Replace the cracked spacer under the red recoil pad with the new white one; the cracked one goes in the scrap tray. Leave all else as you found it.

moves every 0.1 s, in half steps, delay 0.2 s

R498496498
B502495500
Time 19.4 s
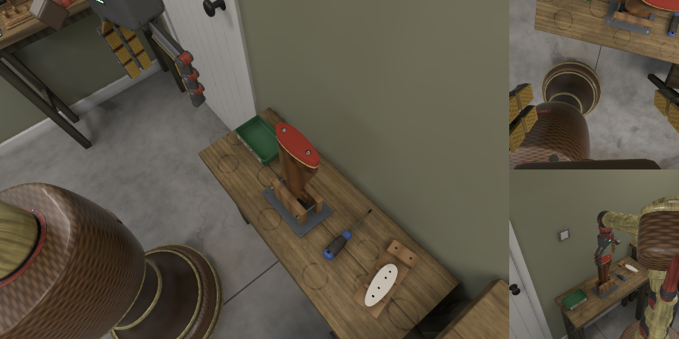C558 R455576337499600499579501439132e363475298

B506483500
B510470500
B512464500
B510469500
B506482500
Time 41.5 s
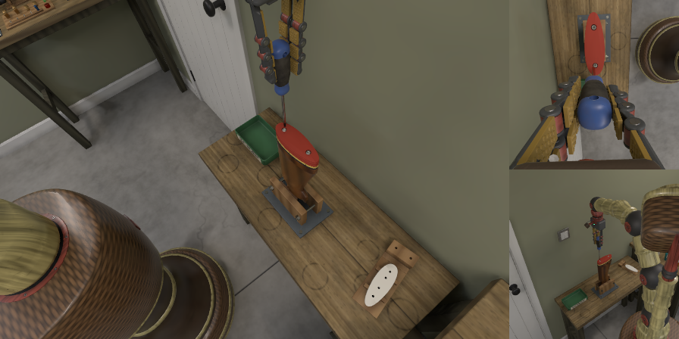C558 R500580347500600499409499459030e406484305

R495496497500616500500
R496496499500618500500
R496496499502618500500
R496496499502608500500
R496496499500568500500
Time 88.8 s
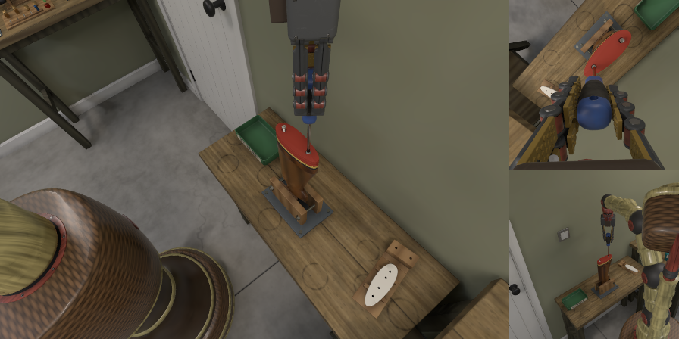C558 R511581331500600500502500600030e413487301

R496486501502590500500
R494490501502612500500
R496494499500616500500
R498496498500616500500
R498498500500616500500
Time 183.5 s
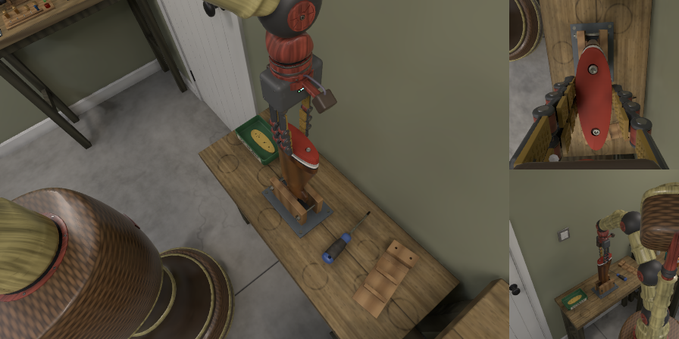C558 R504619339500600500581500559040e420493308

hold
R496498503
hold
R496498503
hold
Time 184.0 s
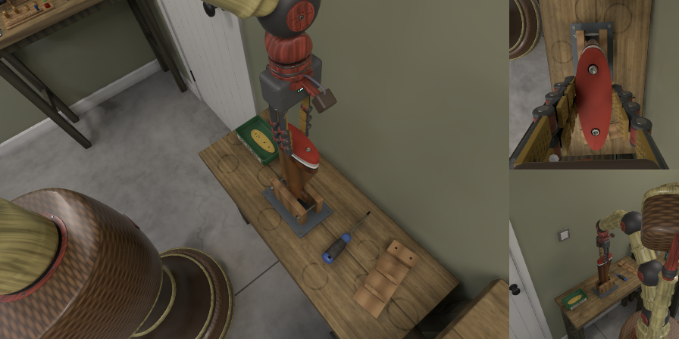C558 R504620340501600499580500560040e420493308

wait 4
R496496501
hold
R496496503
hold
hold
R496496501500500500500
R496498499
hold
R496500499
R496502499
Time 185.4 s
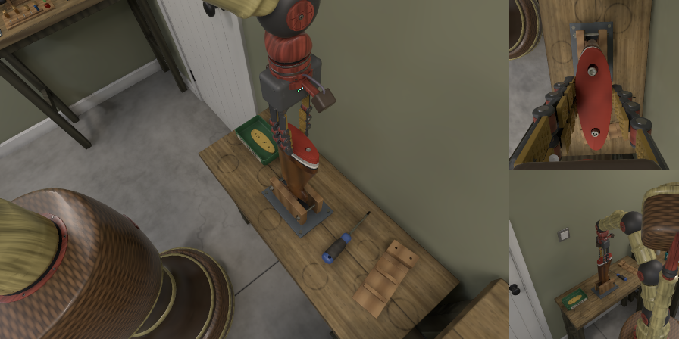C558 R504620340501600499580500559040e420493308

R496504499
R496506501
R498504500
hold
hold
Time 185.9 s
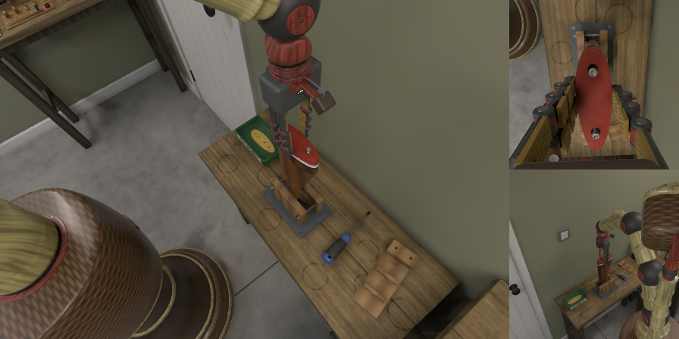C558 R504621340501600500580500560040e421494308

hold
R498496500500500500500
hold
hold
hold
R496496499500500500500
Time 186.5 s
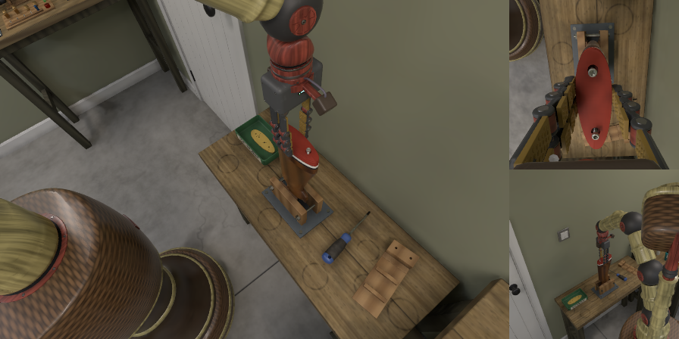C558 R504621340500600499580501559040e421494309

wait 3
R496496499500500500520
hold
R498496500
hold
hold
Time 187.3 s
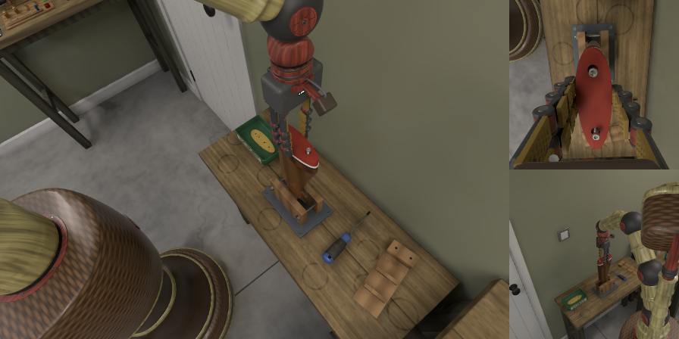C558 R504621340499600500580501559040e421494308

hold
hold
hold
hold
hold
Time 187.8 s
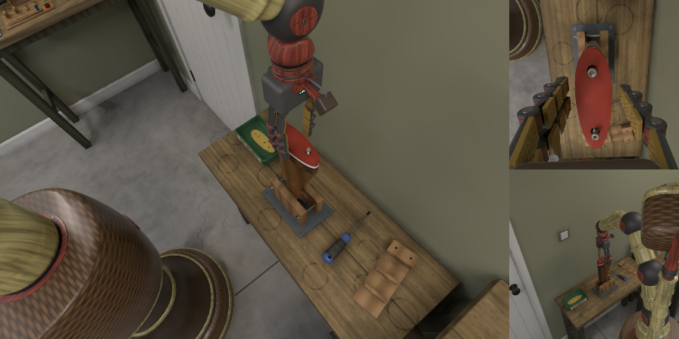C558 R504621340499600500580501559060e422494309

R496488499500500498500
R496474499
R495450497500504498500
R494432489500510498490
R494426469500518500500
R496436448500528500500
R503466424500536500500
